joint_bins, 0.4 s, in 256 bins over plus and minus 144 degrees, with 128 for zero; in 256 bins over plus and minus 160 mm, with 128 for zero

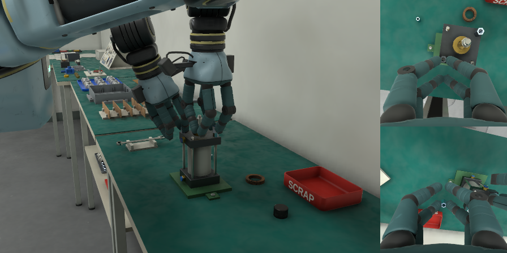R joints 112 46 -105 123 103 -83 -26, 379 -132 166, 0 0 -100, -18 98 0, 4, tips 18 -10 131, 19 10 131, -19 11 131, -19 -11 131. L joints 125 6 -117 123 -91 65 31, 361 -5 123, 37 5 -93, 13 -99 0, 6, tips 18 11 130, 19 -11 130, -19 -7 129, -19 6 128. Torso joints 658. Base. Camera 120 -714 359, 35 89 -29, 93 -36 -1

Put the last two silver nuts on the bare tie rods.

128 128 128 128 128 128 128 8 128 128 128 128 128 128 128 127 128 128 129 128 128 128 128 128 128 128 129 21 128 134 130 128 119 131 128 123 130 128 134 130 128 128 128 128
